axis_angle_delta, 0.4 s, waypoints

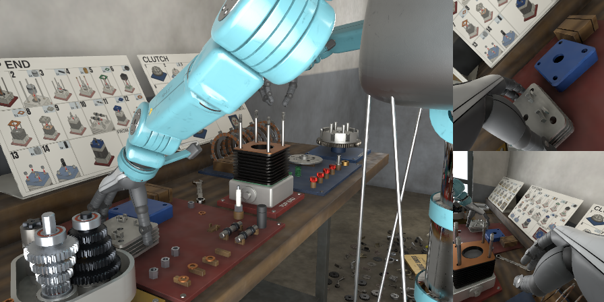R 516 -29 210, -32 39 -86, 52 84 19, 21, tips 15 29 125, 21 65 125, 4 65 125. L 360 462 31, -1 0 -100, -93 -37 1, 96, tips 19 4 125, 21 -115 119, 3 -104 125. Base. Camera -312 704 340, 80 -55 -23, -57 -82 -1

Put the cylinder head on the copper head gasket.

right position: 0.0 0.0 0.0; gripper: 2.1; thumb: 0.1 0.1 0.0; index: 0.0 0.0 0.0; middle: 0.0 0.0 0.0
left position: 1.6 -10.4 11.5; rotation: 0.32 -0.94 -0.08 0.4; gripper: 8.3; thumb: -0.2 -2.1 0.2; index: 0.0 0.1 0.0; middle: 0.2 2.7 0.0
base: 0.0 0.0 0.0
